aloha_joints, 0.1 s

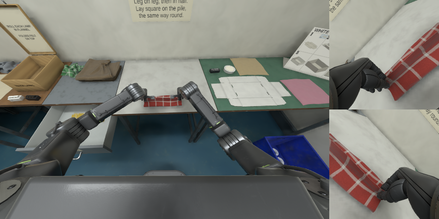R joints 32 16 -37 90 11 -74 31, 588 -97 829, 1 0 -100, 100 9 1, 0, tips 13 32 105, 16 43 106, 4 41 106, -11 38 102, -23 40 92. L joints 45 31 -60 94 23 -70 55, 578 123 830, 1 0 -100, -100 1 -1, 0, tips 10 -36 105, 15 -44 106, 3 -42 106, -10 -38 102, -23 -40 92. Torso joints 731. Base. Head 0 56. Camera 125 0 1388, 56 0 -83, 0 -100 0
[0.780, 0.546, -1.055, 1.635, 0.393, -1.225, 0.957, 0.00, 0.010, -0.036, 0.105, 0.015, -0.044, 0.106, 0.003, -0.042, 0.106, -0.010, -0.038, 0.102, -0.023, -0.040, 0.092, 0.556, 0.273, -0.638, 1.562, 0.201, -1.287, 0.548, 0.00, 0.013, 0.032, 0.105, 0.016, 0.043, 0.106, 0.004, 0.041, 0.106, -0.011, 0.038, 0.102, -0.023, 0.040, 0.092, 0.731, 0.000, 0.000, 0.000, -0.003, 0.978]

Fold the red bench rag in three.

[0.874, 0.453, -1.042, 1.405, 0.600, -1.275, 0.801, 0.00, 0.014, -0.056, 0.098, 0.016, -0.031, 0.101, 0.004, -0.036, 0.103, -0.011, -0.039, 0.102, -0.023, -0.040, 0.092, 0.699, 0.203, -0.644, 1.319, 0.330, -1.369, 0.469, 0.00, 0.014, 0.051, 0.098, 0.017, 0.033, 0.102, 0.004, 0.035, 0.103, -0.011, 0.038, 0.102, -0.023, 0.040, 0.092, 0.730, 0.000, 0.000, 0.000, -0.005, 0.978]
